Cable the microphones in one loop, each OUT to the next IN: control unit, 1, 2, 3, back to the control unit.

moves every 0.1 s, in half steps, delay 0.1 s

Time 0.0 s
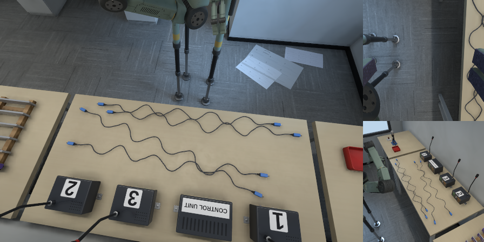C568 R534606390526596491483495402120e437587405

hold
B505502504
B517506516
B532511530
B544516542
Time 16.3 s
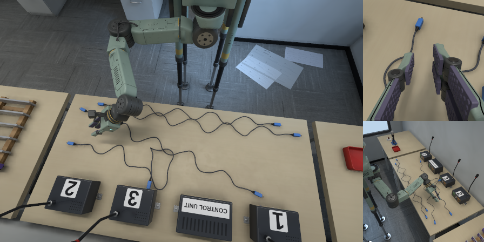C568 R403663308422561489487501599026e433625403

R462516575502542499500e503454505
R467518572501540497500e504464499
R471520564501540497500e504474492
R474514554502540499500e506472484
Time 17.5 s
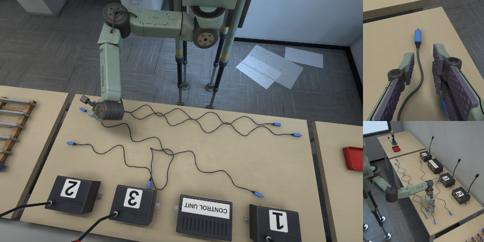C568 R390671334430563534544499590026e434611400

R435514518
R441518517
R451524514
R462528512
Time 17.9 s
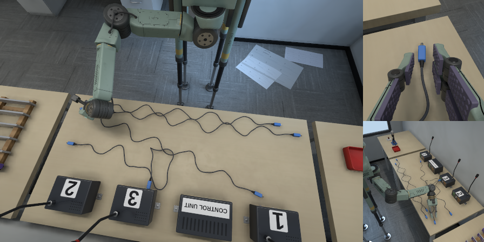C568 R378674337430563535544499590026e434613402

R476530507
R486526505
R495518503498498501500
R498510501
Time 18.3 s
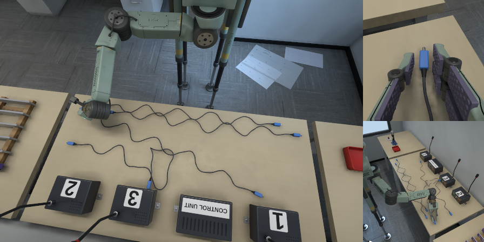C568 R373679339430563534544499590026e433616403

hold
hold
R500502500500500500474
hold
hold
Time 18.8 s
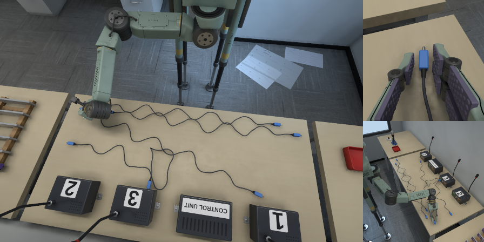C568 R373680339430562534543500590025e433617403

R501502497
hold
hold
hold
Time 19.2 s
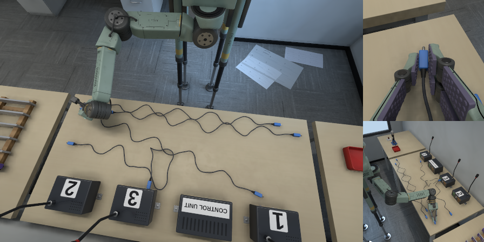C568 R373680339429562534543500590014e433617403

R500502500
hold
hold
R503478498499496498500
R510452493499490498500
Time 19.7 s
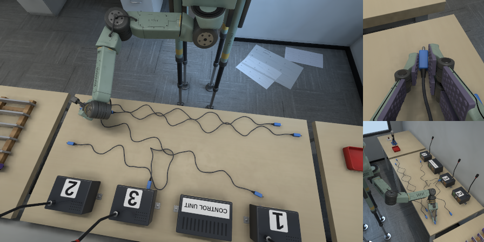C568 R373680339429562534543500590013e433617403

R530436484500480500500
R553440471500472500500
R577448456501468502500
R591460452500468500500
